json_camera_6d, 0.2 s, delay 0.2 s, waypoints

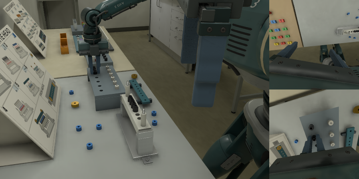R -158 -76 990, 0 89 46, 97 -12 23, 15. L 72 -22 300, 0 89 46, 7 -45 89, 110. Base. Camera 458, 0 -89 -46
{"right": {"position": [-0.158, -0.076, 0.990], "rotation": [-0.261, -0.441, 0.859, 0.965, -0.117, 0.234], "gripper": 0.015}, "left": {"position": [0.072, -0.022, 0.300], "rotation": [-0.997, -0.036, 0.063, 0.072, -0.454, 0.888], "gripper": 0.110}, "base": [0.000, 0.000, 0.000]}

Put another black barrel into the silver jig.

{"right": {"position": [-0.158, -0.100, 0.979], "rotation": [-0.263, -0.438, 0.860, 0.965, -0.116, 0.236], "gripper": 0.000}, "left": {"position": [0.073, -0.022, 0.300], "rotation": [-0.997, -0.036, 0.063, 0.072, -0.454, 0.888], "gripper": 0.110}, "base": [0.000, 0.000, 0.000]}
